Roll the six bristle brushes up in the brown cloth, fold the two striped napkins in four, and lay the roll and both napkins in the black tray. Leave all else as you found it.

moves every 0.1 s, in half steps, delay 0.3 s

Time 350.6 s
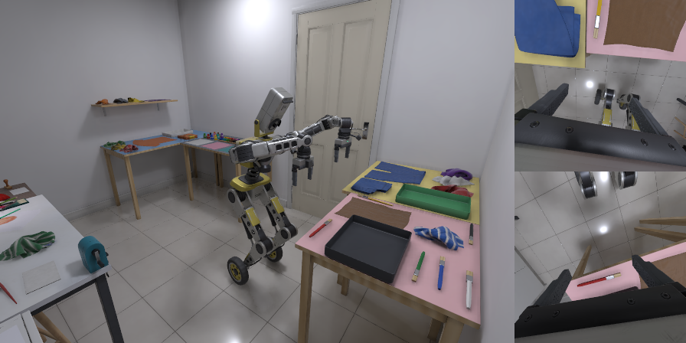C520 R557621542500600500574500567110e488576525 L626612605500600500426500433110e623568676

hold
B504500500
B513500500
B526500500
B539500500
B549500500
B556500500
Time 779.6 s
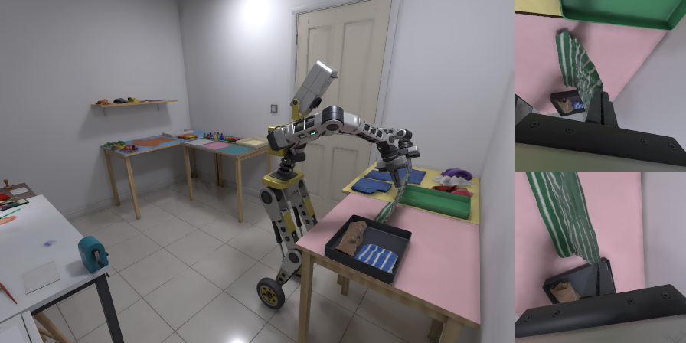C520 R661616506531592475571460442002e579539505 L699616552492578438571460441002e670579650

R525530475 L527530481501498494500
R525532475497500496500 L527530481502498492500
R525532475 L530530480
R525530475497500496500 L530530480501498494500
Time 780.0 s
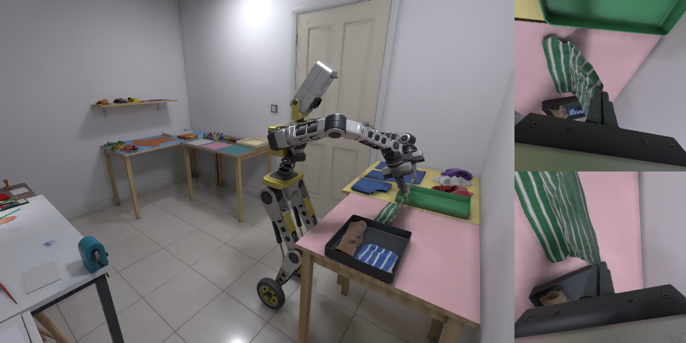C520 R666622502532591473570458442002e582546505 L704622547496579438570458442002e670581643

R527530476e515550502 L529530482501496494500
R525530475 L527528481
R524530474497500496500 L527528481500498496500
R523530476 L527528481501498494500
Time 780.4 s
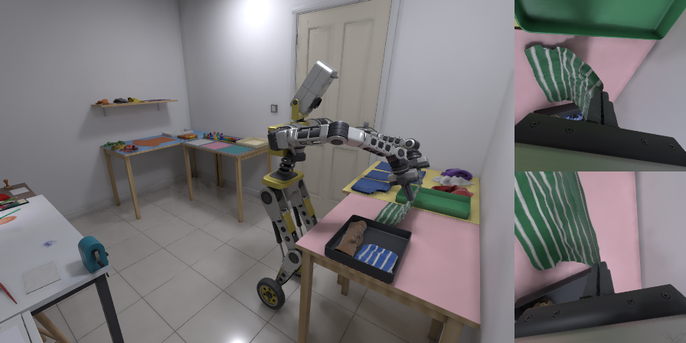C520 R672628497534590472569456443002e586555506 L710629543500579439569456443002e670583636

R524528477497500496500 L527526481501498494500
R524526477 L526524482500498496500
R513516485498500499500 L517516491
R504506493 L507504499501498498500
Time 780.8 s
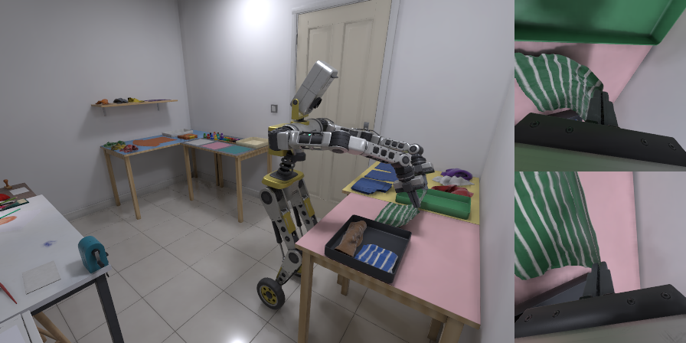C520 R678635492536589471568454443002e589564510 L716635538503579439568454443002e669586628

L503498502
hold
hold
hold
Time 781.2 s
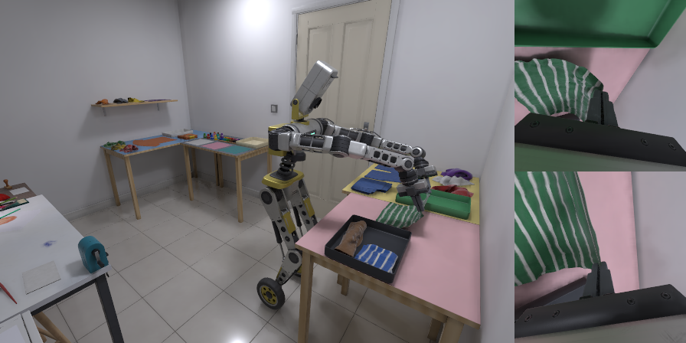C520 R680636491536588470568453444002e591568512 L717637536504579439568453444002e669587625

R484502507 L488500514
R471502518 L475500525
R467502523 L470502529
R467504523 L470502529
R468506521e480484475 L471504527
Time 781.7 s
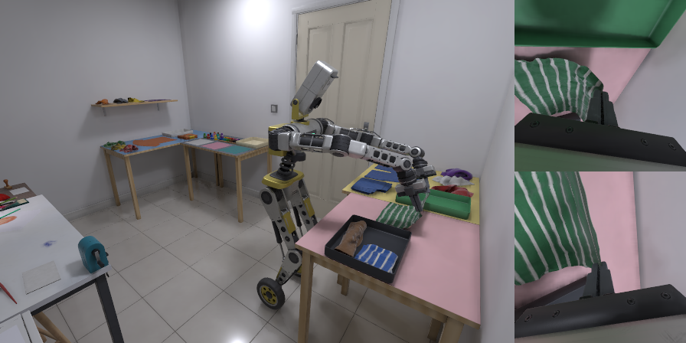C520 R677637493536588470568453444002e589564509 L715637539504579439568453444002e669587630

R469506519e481492476 L472506525
R470514520498500499500e487490486 L472514525e497498537
R470522520 L475520525499500497500e497496537
R471530518e492506489 L476528526
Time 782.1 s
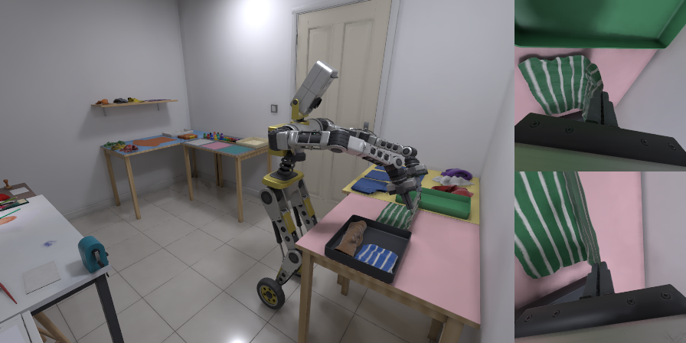C520 R670638498536588470568453444002e585560504 L708638544504579439568453444002e669587639

R474534518498500499500e488518484 L476534523
R475534516499500497500e493518487 L479532520498500499500
R476530514499502497500 L482526520497500496500
R479528513e495516493 L482524520
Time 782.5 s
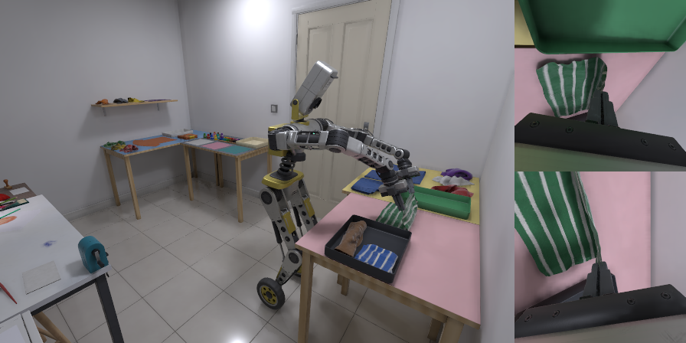C520 R665643503537587469568451445002e583561502 L702644549505579439568452444002e668588646

R479526513498500499500e494524490 L483526518499500497500
R479526513498500499500e492516491 L483524518
R479526513498500499500e496510495 L482524520499498497500
R477528512498500499500 L480528519
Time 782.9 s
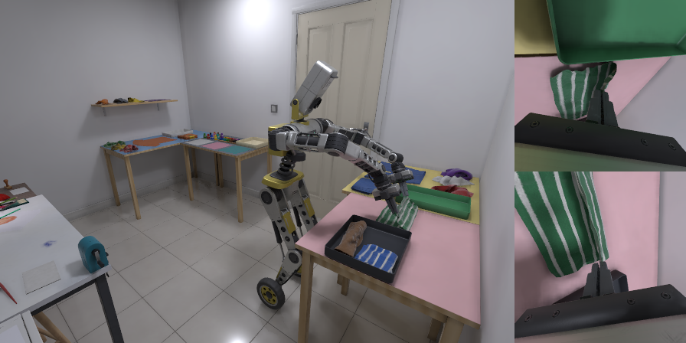C520 R660649507539586468566449445002e582564500 L698649552507578437566450445002e667590651

R476530514498500499500 L480528519498500499500
R475532516498500499500 L479528520498500499500
R477528517498500499500 L481526521499500497500
R478524515498500499500 L483522518499500497500
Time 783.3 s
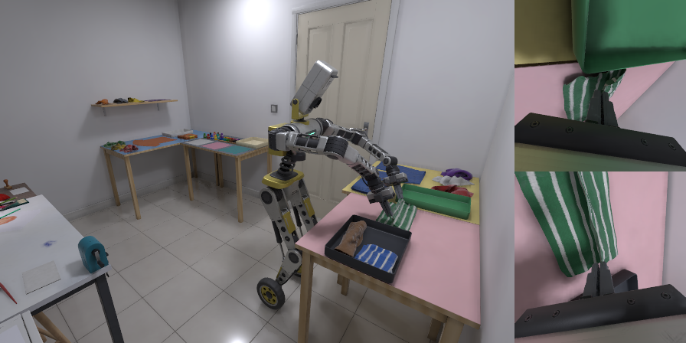C520 R656654510540585467566448446002e582567500 L694655556508577436566448445002e665591655

R480520512 L484516516
R481516510499500497500 L485512514499498497500
R483514509 L488510514
R488510505 L492506509498500499500
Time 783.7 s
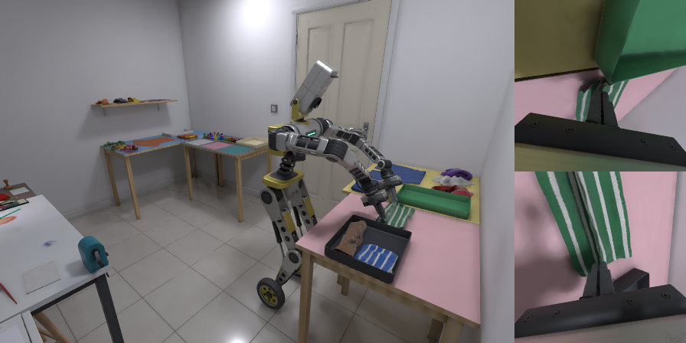C520 R652659514541584466565446447002e582569500 L690660559508576435565447446002e664592658

hold
hold
hold
R493504501 L497502505501498498500
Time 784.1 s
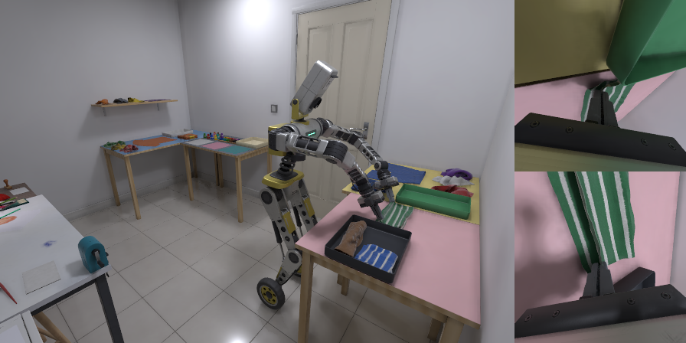C520 R650661515543583465564445447002e582570499 L688661561509575435565445447002e663592660

R491506504498500499500 L495502509502498497500
R490508506 L492502509500498496500
R490508506498500499500 L492502509500498496500
R491506504498500499500 L492504509500498496500
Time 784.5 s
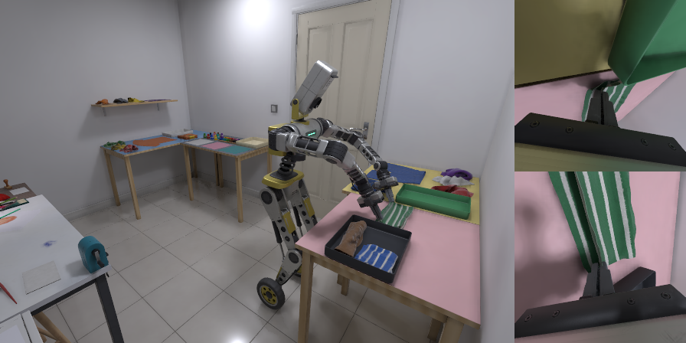C520 R650661516543583465564444447002e582571499 L687661561511575435564445447002e663592661

R491506504498502499500 L495502509500498496500
L497502505
hold
R498502499500500500500
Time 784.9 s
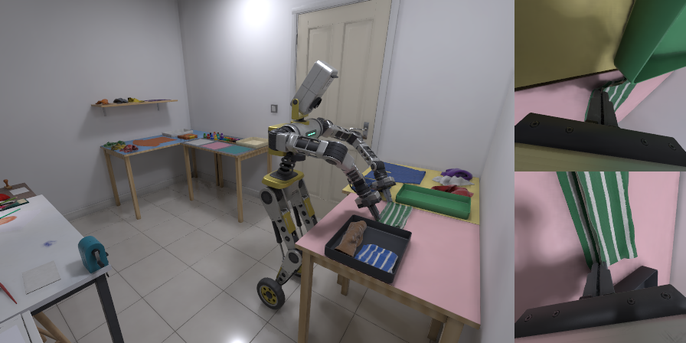C520 R648662517544582464563443448002e582572500 L685662563514574435563443448002e662592663

L501498503
hold
hold
hold
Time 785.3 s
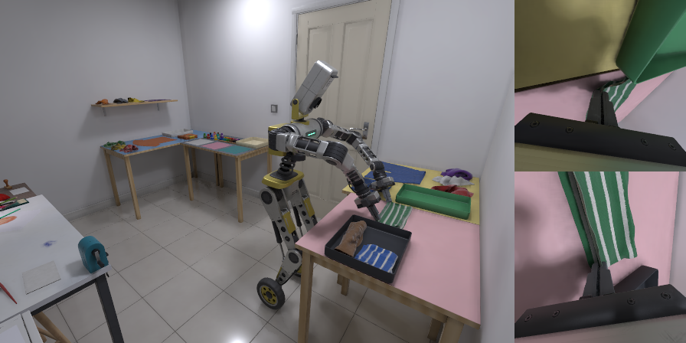C520 R648662517545582463563442448002e582572500 L685662563514574435563442448002e662592663

R499500497500500500505 L504500500502498501506
R503498495500500500507 L508498498502498501508
R503498495 L506496497
R503498499500500500506 L502496497501500498504
R502498501
R502496501 L499496497
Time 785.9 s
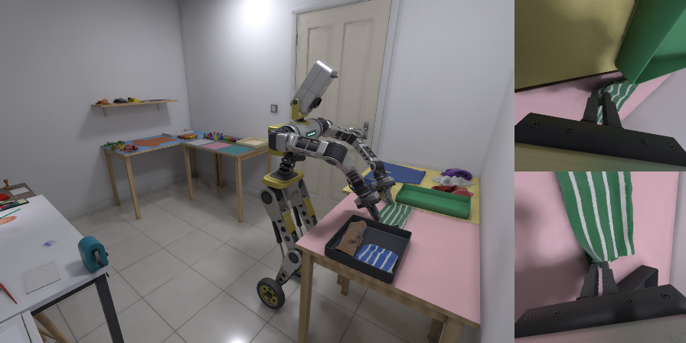C520 R648662516545582463563442448009e582572500 L686662563514575435564443448010e662592663

R499498502 L497498501
R494498503 L494498506
R489498508 L491500508
R487498511 L488498509498500499503
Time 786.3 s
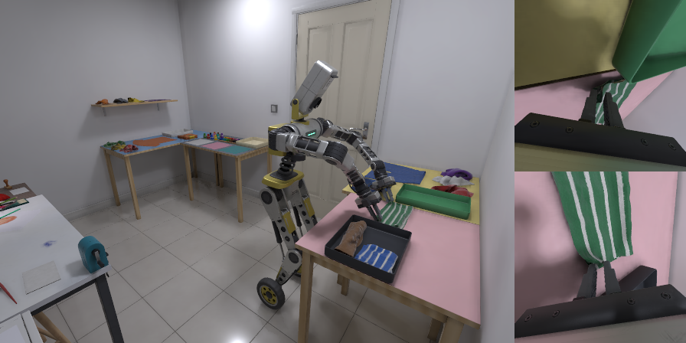C520 R649662516545582463563442448015e582571500 L686661563515575436563443448014e662592663

R487500511 L486498513
R486498513500500500504 L484498512
R486490513 L485490510
R487482511500500500504 L487482511500500500503
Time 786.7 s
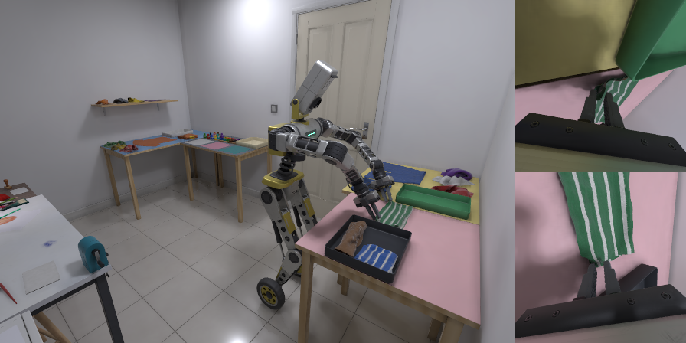C520 R646661518545582463563442448015e581571499 L684661565515575435563442448017e661591665

R487472511e499474497 L486472513
R487468511 L487468511
R492478507 L492478507
hold
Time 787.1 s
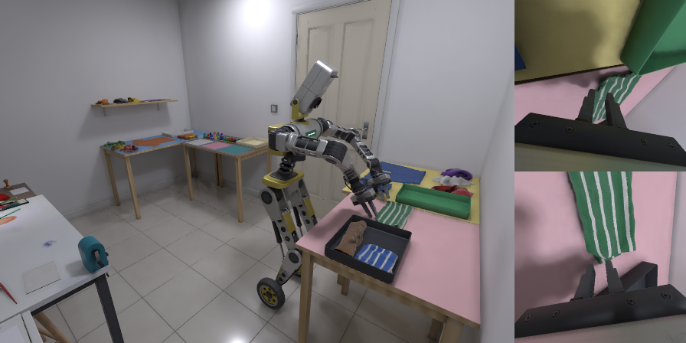C520 R643658521545582463563442448020e581568498 L681658567515575435563442448020e660589669

hold
hold
R505498496501486507500
R511494492500474512503
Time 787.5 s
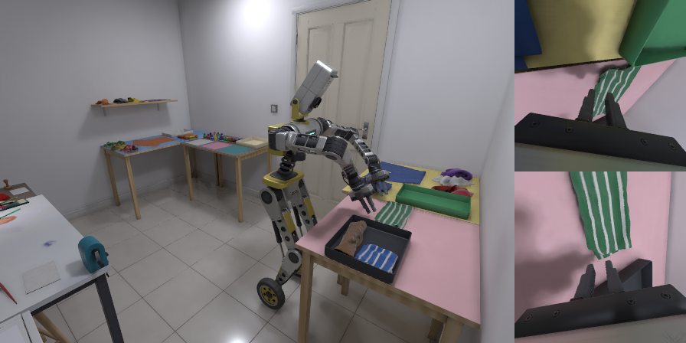C520 R642655522545582463563442448020e580566498 L679654568515575435563442448020e659588670

R514492492499470513500
R513492493498468512500e491484492
R511494492498468512500e484502484
R512496491499470513500e484506484
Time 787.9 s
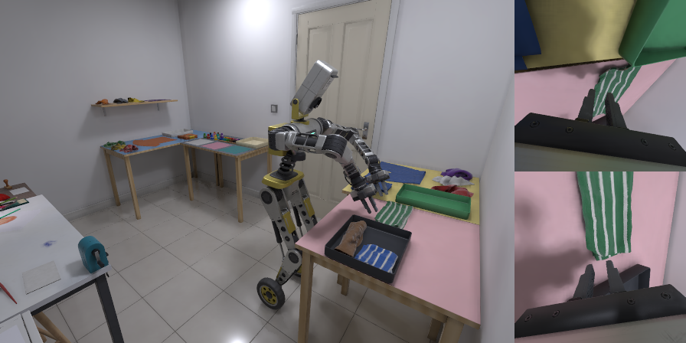C520 R644654521544585470574447459023e579562497 L679654568515575435563442448020e659588670

R512498491499470513500e492496493
R511498492499468513504
R511498492499468513500
R509498492498468512500
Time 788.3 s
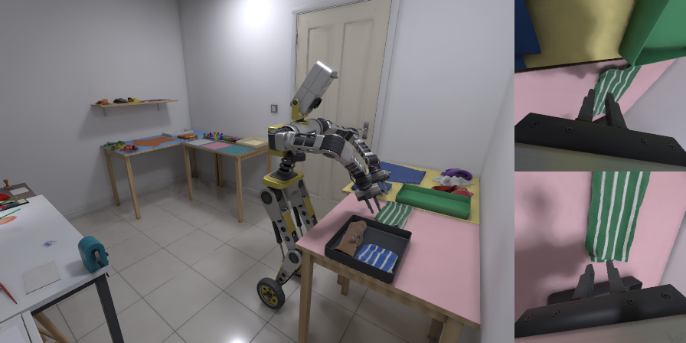C520 R646653519541589479587455478023e577562495 L679654568515575435563442448020e659588671

R510500494498468512500
R510500494499468513503
R510500494499468513500
R509502492498468512500
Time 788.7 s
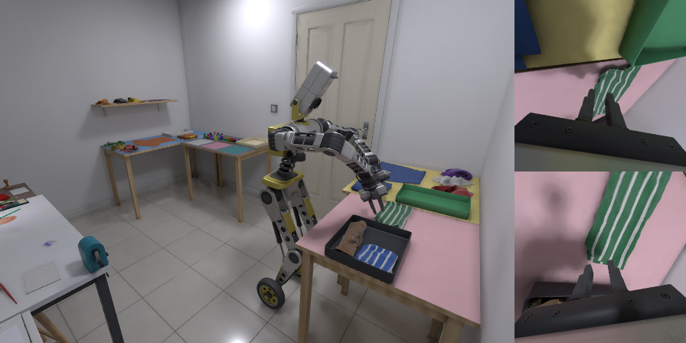C520 R648652517536592488593464501027e577560495 L679654568515575435563442448020e659588671

R509504492498470512500
R509504492499470513500
R512504491499470513500
R512506491498470512503
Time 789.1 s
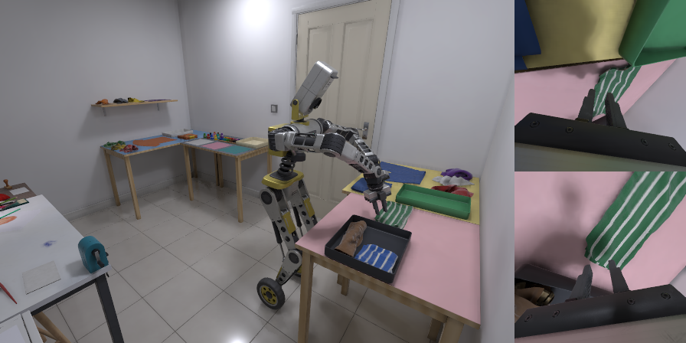C520 R651653515529596495593473523030e578563495 L679654568515575435563442448020e659588671

R514508492498470512500
R515508490498470512500
R512510491498470512500
R509512492498470512500
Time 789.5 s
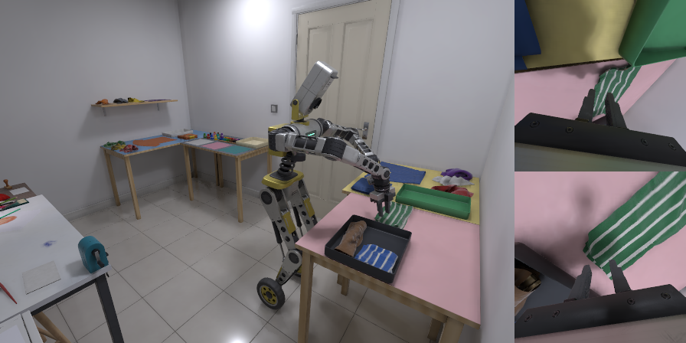C520 R653654513520598499588483544033e580568498 L679654568515575435563442448020e659588671

R508512493498470512500
R508512493500470512503
R505514496500470512500
R502514497499472511500
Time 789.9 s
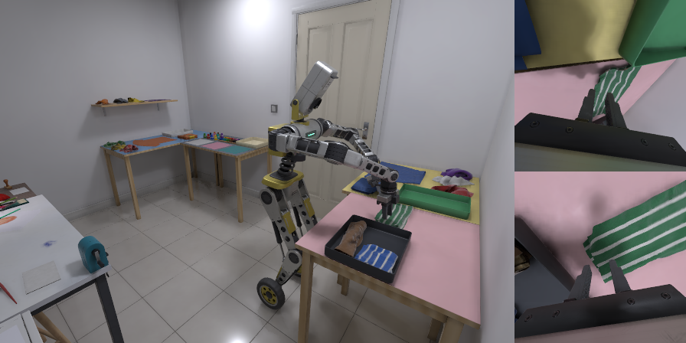C520 R656656512510599502577491563033e584574503 L679654568515575435563442448020e659588671

R501514498499482506500
R501516498499494502500
R501520498
R502522501
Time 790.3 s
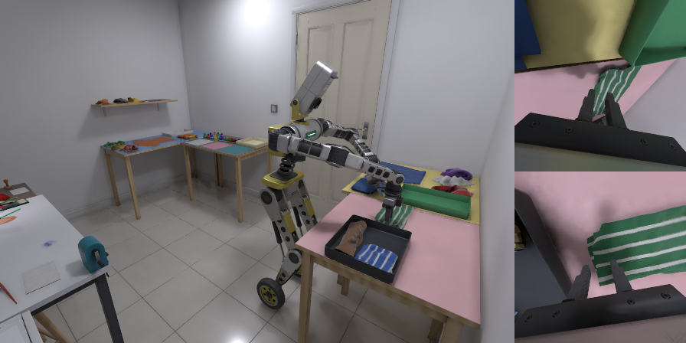C520 R657659511502600503564497577036e588579509 L679654568515575435563442448020e659588671

R500524500
R500524500
R501514498
hold
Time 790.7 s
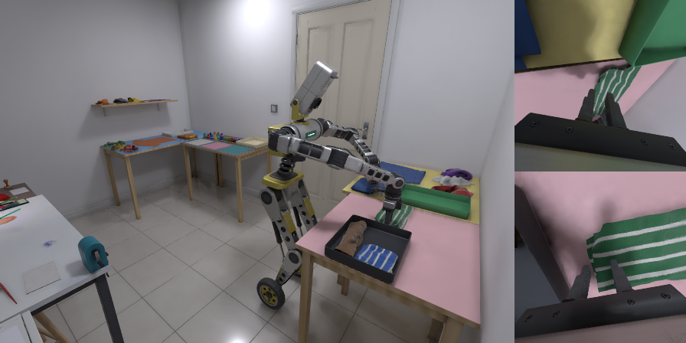C520 R657664511502600502564497577036e589582511 L679654568515575435563442448020e659588671

R500500500
hold
R500500500500500500495
R502500501
R503500504500500500492
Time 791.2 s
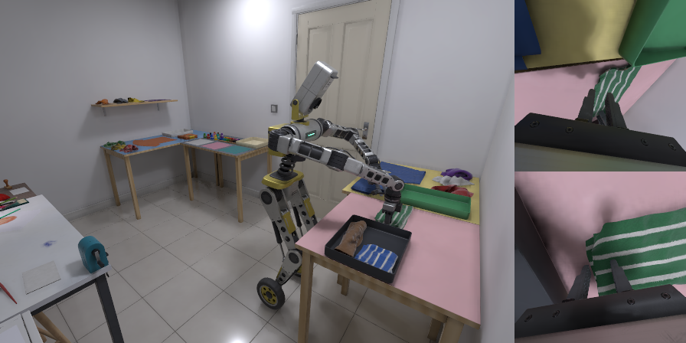C520 R657666511502600502564497577036e589584512 L679654568515575435563442448020e659588671

R504500505
R503500504501500498492
R503502504
R503500502503500499496
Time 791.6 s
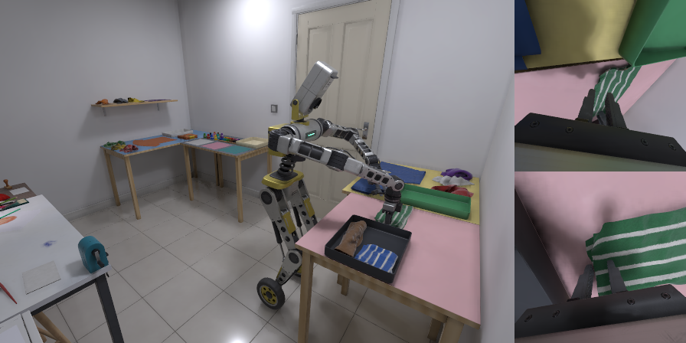C520 R657666511502600502564497577026e589584513 L679654568515575435563442448020e659588671

R504500505
R504502505501500498495
R503500506
R503502504501500498497
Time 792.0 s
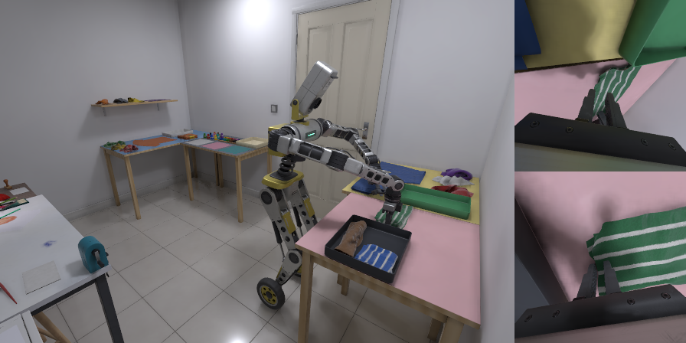C520 R658666512503600504564495577014e589584513 L679654568515575435563442448020e659588671

R504502505
R503506504
R503506504503500499500
R503506506
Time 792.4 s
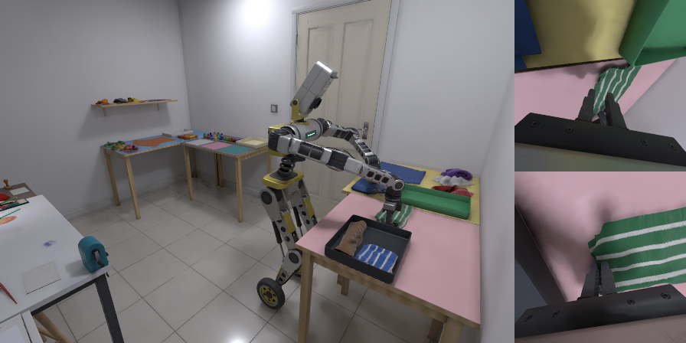C520 R659665513504600504564494577006e589584513 L679654568515575435563442448020e659588671

R503506504500500500490
hold
hold
R498498499503500499500
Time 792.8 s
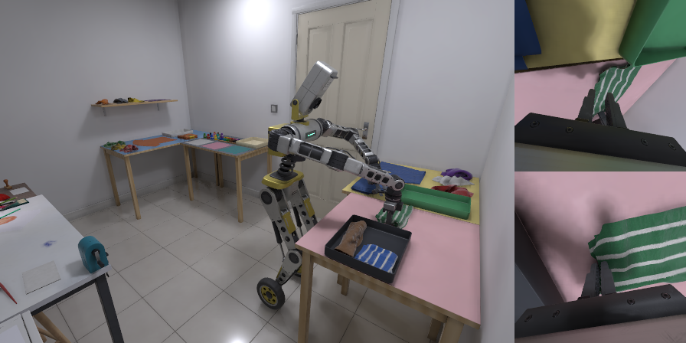C520 R660665514505600506564493577002e590584514 L679654568515575435563442448020e659588671

R498490499504500497500
R499484497504500497500
R500478496504500497500
R501478494504500497500
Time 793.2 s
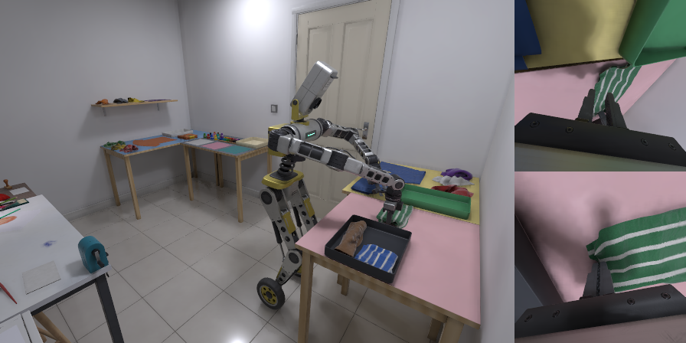C520 R659665514505600506564492577002e589584512 L679654568515575435563442448020e659588671

R500478491504500497500
R499478490505500496500
R497476489506500494500
R496476482507500495500
